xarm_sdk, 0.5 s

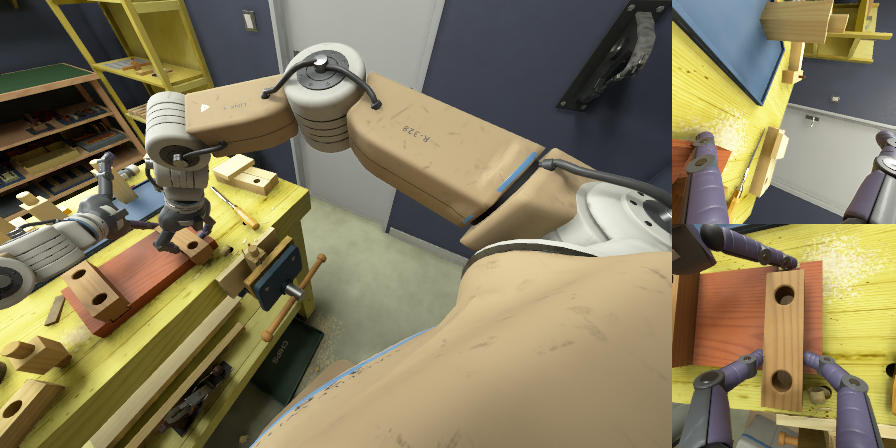R 540 8 952, 32 29 -90, 27 -94 -21, 38, tips 0 -28 145, 0 27 145. L 706 44 999, 78 -54 -33, 37 -3 93, 126, tips 0 102 126, 0 -89 140. Base. Head -40 48. Camera 82 -50 1365, 51 -43 -74, -64 -77 0
right.set_servo_cartesian([539.6, 8.3, 951.8, -167.1, -22.2, 11.2])
right.set_gripper_position(257)
right.move_thumb(0.0, -27.5, 145.0)
right.move_index(0.0, 27.3, 145.0)
left.set_servo_cartesian([705.8, 43.6, 999.2, 109.3, 9.9, 58.8])
left.set_gripper_position(850)
left.move_thumb(0.0, 101.7, 126.4)
left.move_index(0.0, -88.8, 140.2)
base.move(0.0, 0.0, 0.0)
head.move(-39.9, 47.9)

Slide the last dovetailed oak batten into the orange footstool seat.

right.set_servo_cartesian([542.5, 7.6, 951.2, -166.8, -23.2, 10.6])
right.set_gripper_position(157)
right.move_thumb(0.0, -0.4, 134.5)
right.move_index(0.0, -10.5, 128.9)
left.set_servo_cartesian([721.3, 46.9, 1007.9, 108.6, 9.5, 58.3])
left.move_thumb(0.0, 101.8, 126.3)
left.move_index(0.0, -113.4, 112.1)
base.move(0.1, 0.0, 0.0)
